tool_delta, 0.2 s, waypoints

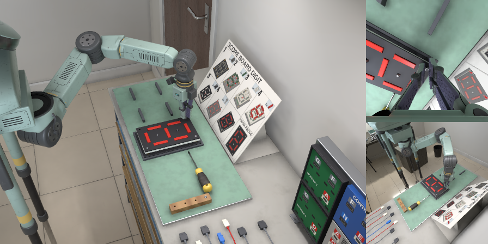R 10 1044 1200, 0 100 0, 65 0 76, 8. Base. Camera 1115, 0 67 74, 100 0 0

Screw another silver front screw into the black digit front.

R498504502500500561492 B500500500
